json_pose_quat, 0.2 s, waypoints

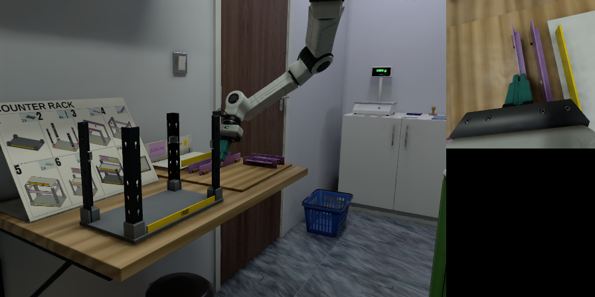R 704 24 49, -12 52 -85, 98 22 0, 2. Base. Camera -191 927 318, 69 -70 -18, -71 -70 0
{"arm": {"position": [0.704, 0.024, 0.049], "rotation": [0.215, -0.599, -0.751, -0.173], "gripper": 0.002}, "base": [0.000, 0.000, 0.000]}

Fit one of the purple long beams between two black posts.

{"arm": {"position": [0.703, 0.027, 0.072], "rotation": [0.214, -0.600, -0.752, -0.171], "gripper": 0.000}}
